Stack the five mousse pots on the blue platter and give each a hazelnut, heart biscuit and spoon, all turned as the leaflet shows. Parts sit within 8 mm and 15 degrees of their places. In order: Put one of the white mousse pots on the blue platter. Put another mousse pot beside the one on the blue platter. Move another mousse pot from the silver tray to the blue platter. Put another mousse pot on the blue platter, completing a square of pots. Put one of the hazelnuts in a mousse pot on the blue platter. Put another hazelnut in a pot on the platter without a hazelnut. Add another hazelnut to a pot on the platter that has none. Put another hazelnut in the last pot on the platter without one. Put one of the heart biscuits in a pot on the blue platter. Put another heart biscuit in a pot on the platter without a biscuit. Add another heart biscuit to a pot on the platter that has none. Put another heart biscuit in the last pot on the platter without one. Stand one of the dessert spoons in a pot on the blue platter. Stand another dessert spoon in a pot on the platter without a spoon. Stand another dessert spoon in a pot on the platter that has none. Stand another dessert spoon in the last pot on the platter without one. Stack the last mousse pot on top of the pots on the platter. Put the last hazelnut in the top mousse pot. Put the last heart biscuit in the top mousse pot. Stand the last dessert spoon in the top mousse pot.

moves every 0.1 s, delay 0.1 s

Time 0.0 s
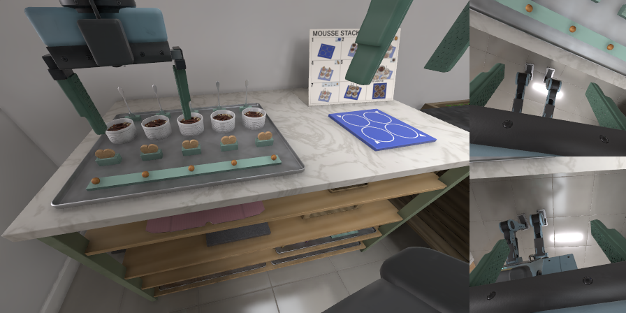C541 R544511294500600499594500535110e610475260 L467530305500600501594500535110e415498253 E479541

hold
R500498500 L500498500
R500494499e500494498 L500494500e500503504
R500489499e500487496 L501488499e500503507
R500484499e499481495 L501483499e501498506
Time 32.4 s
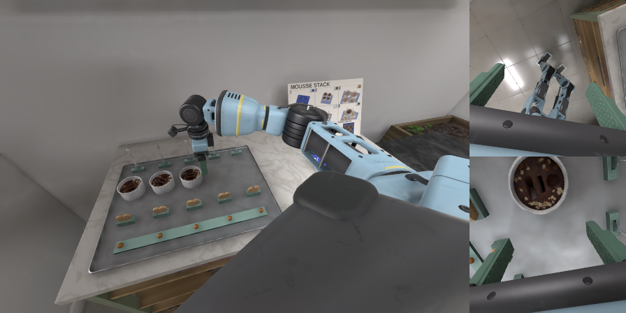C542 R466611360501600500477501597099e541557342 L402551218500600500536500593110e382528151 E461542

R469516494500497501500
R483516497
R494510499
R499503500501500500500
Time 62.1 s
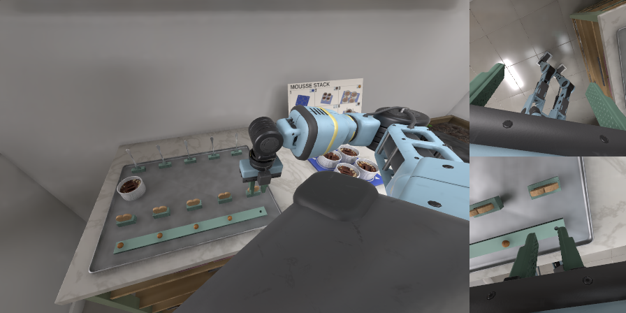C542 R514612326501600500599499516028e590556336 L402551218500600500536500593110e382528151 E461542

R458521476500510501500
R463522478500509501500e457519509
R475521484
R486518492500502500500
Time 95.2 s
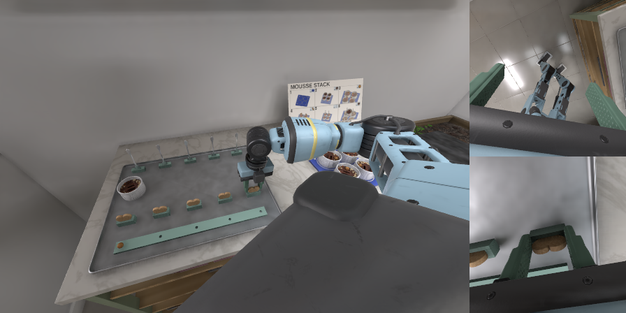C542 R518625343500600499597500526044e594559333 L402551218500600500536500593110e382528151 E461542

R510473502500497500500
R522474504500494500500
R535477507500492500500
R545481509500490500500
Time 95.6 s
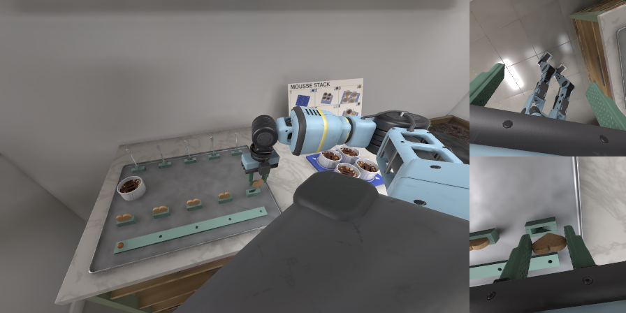C542 R524614344500600500595500532044e603552329 L402551218500600500536500593110e382528151 E461542

R550485510500490499500
R552488509500490499500
R552490510500490500500
R552492511500490500500
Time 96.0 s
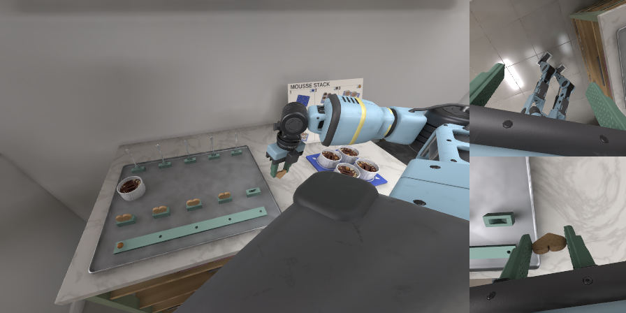C542 R546608349500600500589500546044e618543316 L402551218500600500536500593110e382528150 E461542

R552494510500490499500e525486468
R553495510500490499500
R552495510500490499500
R553497510500490499500
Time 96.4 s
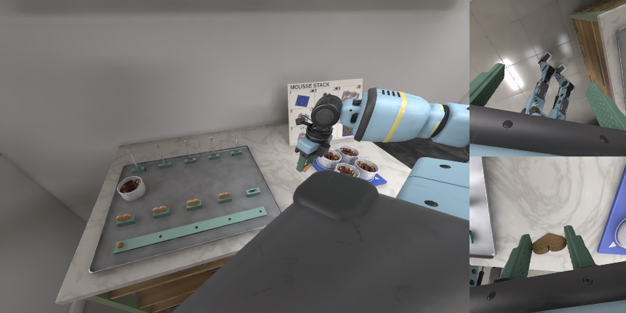C542 R569606354500600500581500559044e628537302 L402552218500600500536500593110e382528151 E461542

R553497510501490500500
R553498510500490500500
R553499510500490499500
R552501510500490499500e505498486
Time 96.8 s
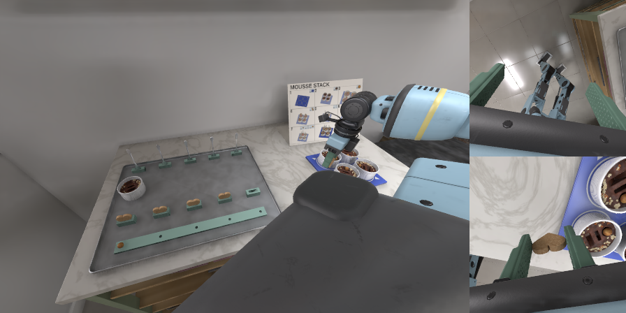C542 R591605358499600500571501571044e632533293 L402552218500600500536500593110e382528151 E461542

R552502510500490499500e504501489
R552503510500490500500
R552505510500490500500
R551508510500490499500
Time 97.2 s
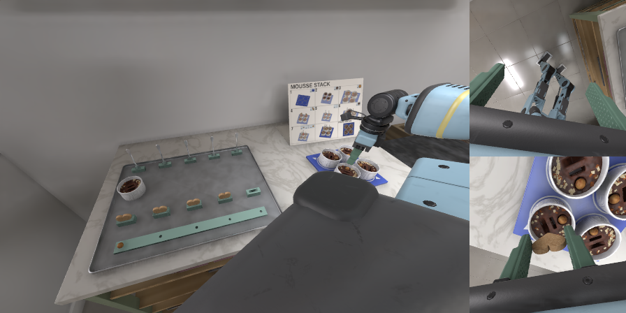C542 R615605362499600500559501580044e633533289 L402551218500600500536500593110e382528151 E461542

R547512509501491499500
R540515508501492499500
R528516505500495499500
R515515503500498500500
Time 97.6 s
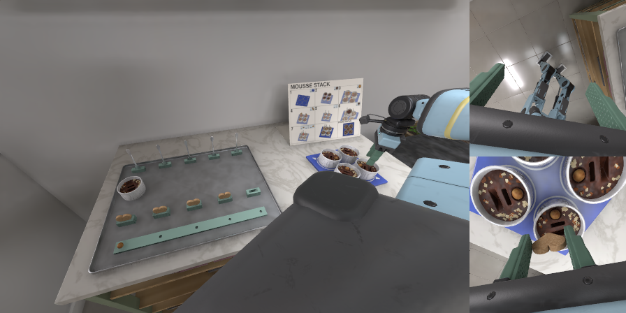C542 R634611366500600500549500587044e632535292 L402551218500600500536500593110e382528151 E461542

R506509502
hold
hold
hold
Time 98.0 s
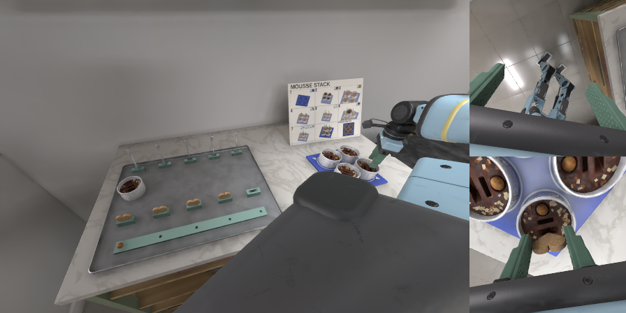C542 R636614367500600500548500588044e632536293 L402551218500600500536500593110e382528151 E461542

R499502500
R499503499
R499504499
R500504500
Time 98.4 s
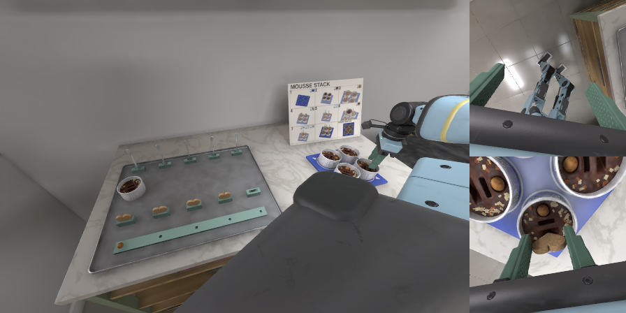C542 R636615367500600500548500588044e632536293 L402551218500600500536500593110e382528151 E461542

R500505501
R500506500
R500506500
R500504500
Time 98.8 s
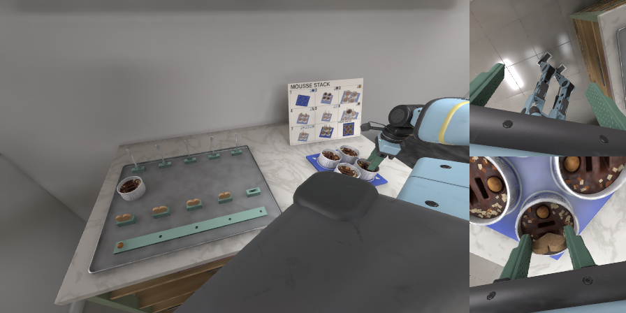C542 R636618367500600500548500588044e632536294 L402551218500600500536500593110e382528151 E461542

R500502500500500499500
hold
hold
hold
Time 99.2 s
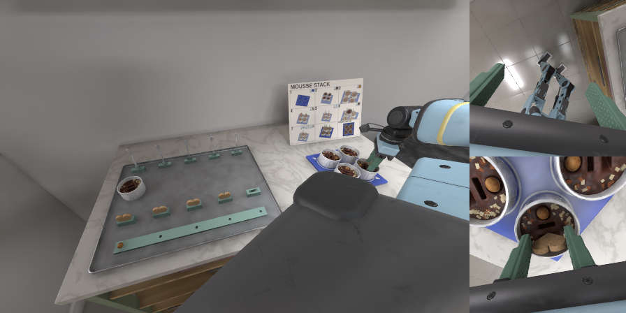C542 R636618367501600500548500588044e632536294 L402551218500600500536500593110e382528151 E461542

R500503500
R500505500
R500505500
R500504500
hold
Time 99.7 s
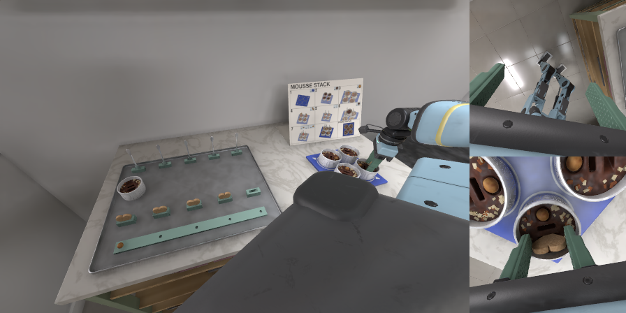C542 R636620367500600500548500588044e632537295 L402551218500600500536500593110e382528150 E461542

R500501500500500500510
R500500500500500500503
hold
hold
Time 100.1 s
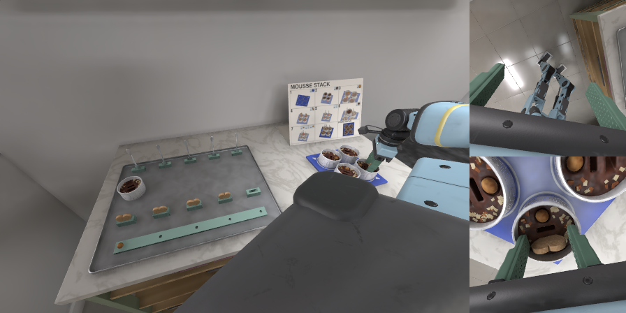C542 R636621367500600500548500588047e631537295 L402551218500600500536500593110e382528151 E461542

hold
hold
R500489500
R498478500500499500500e503498492
R489472497500492500500
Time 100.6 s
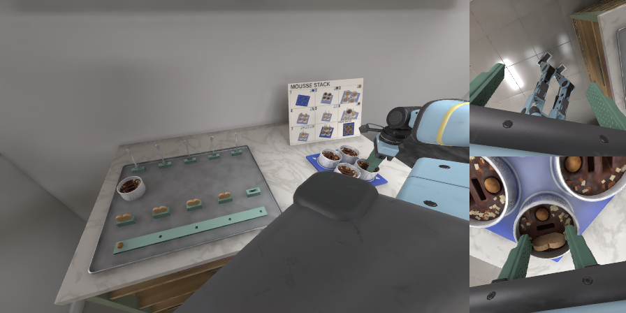C542 R636616367501600500548500588047e632536293 L402551218500600500536500593110e382528150 E461542

R477473495500485500500
R463477493499480500500
R452482491499477500504
R447486489499476500500
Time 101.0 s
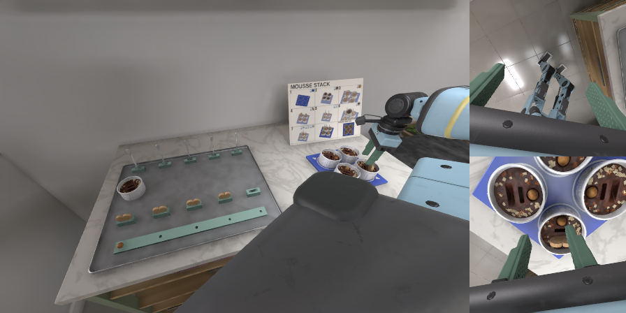C542 R621605364501600500521500598051e633533289 L402551218500600500536500593110e382528151 E461542

R447489489500476500500e500501501
R447492489500476501500e499504505
R446493490500476501500e497504509
R445495489499476500500
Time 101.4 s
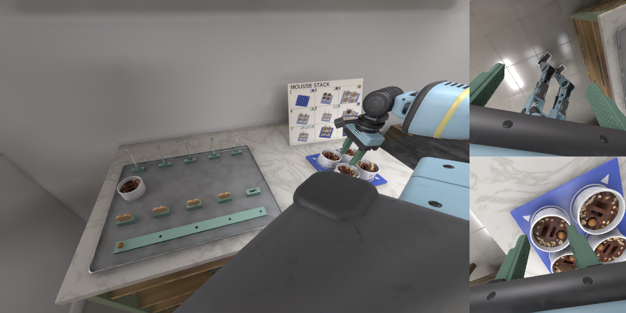C542 R597601359500600501484499599051e633534291 L402551218500600500536500593110e382528151 E461542

R445496489499476500500
R446496489499476501500
R445498489500476501500
R445499489500476500500
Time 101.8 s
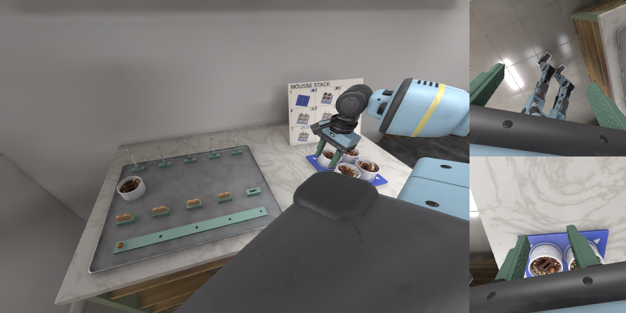C542 R573600353500600500449500586051e629536300 L402551218500600500536500593110e382528151 E461542

R445500489499476500500
R445501489499476500500
R445502489500476500500
R445503489500476501500
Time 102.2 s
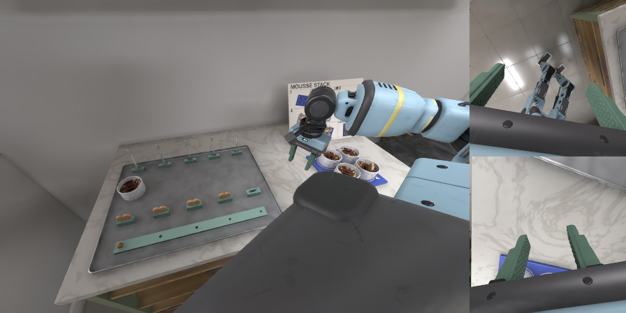C542 R550600348501600500422500562051e619542315 L402551218500600500536500593110e382528151 E461542

R445504488500476501500
R445505488500476500500e459516535
R446506489500476500500
R446508490500476500500
